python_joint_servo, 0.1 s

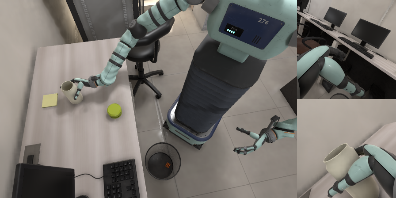R joints 32 48 -44 48 120 52 18, 605 -573 837, 99 -6 -16, -6 -100 1, 81, tips 12 -11 103, 18 89 104, 3 90 105. L joints -2 65 -48 110 54 29 50, 344 212 826, 26 -92 -29, -97 -25 -7, 81, tips 13 10 103, 18 -89 104, 3 -90 105. Torso joints 272. Camera 743 0 1579, -40 -27 -88, -57 82 1
right.servo_j([0.567, 0.833, -0.763, 0.846, 2.087, 0.901, 0.323])
right.gripper.move(0.081)
right.move_thumb(0.012, -0.011, 0.103)
right.move_index(0.018, 0.089, 0.104)
right.move_middle(0.003, 0.090, 0.105)
left.servo_j([-0.026, 1.130, -0.844, 1.914, 0.943, 0.510, 0.865])
left.gripper.move(0.081)
left.move_thumb(0.013, 0.010, 0.103)
left.move_index(0.018, -0.089, 0.104)
left.move_middle(0.003, -0.090, 0.105)
torso.move(0.272)

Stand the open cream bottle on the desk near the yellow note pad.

right.servo_j([0.554, 0.842, -0.760, 0.872, 2.091, 0.913, 0.311])
right.move_thumb(0.013, -0.011, 0.103)
right.move_index(0.018, 0.089, 0.105)
left.move_thumb(0.013, 0.011, 0.103)
left.move_middle(0.003, -0.089, 0.105)
